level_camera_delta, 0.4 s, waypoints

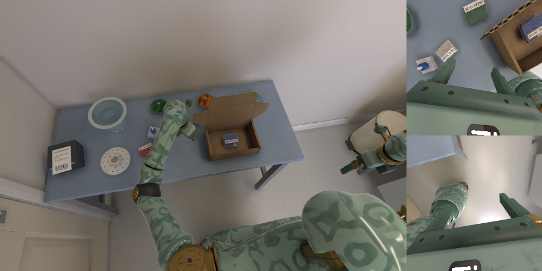R 559 722 238, 0 100 0, 98 0 18, 110. L -71 822 430, 9 98 17, 79 3 -61, 82. Base. Camera 945, 1 89 45, 100 -1 0

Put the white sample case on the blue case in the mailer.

R500500500500500500500 L438523544495551504497 B500500500
